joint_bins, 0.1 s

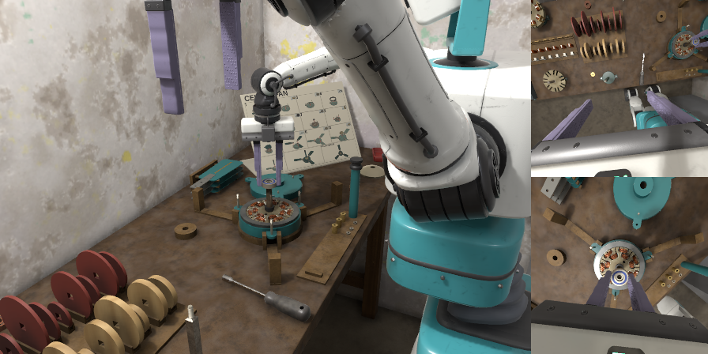R joints 103 36 -111 91 -80 77 -68, 503 -191 148, 1 0 -100, -87 -50 -1, 39. L joints -18 140 53 91 -40 107 -139, 361 251 493, 0 0 -100, 0 -100 0, 128. Torso joints 372. Base. Camera 18 726 626, 43 -80 -41, -89 -46 -3

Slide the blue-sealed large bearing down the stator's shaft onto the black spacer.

124 127 126 127 125 123 128 55 128 128 128 128 128 128 128 255 128 128 128 128
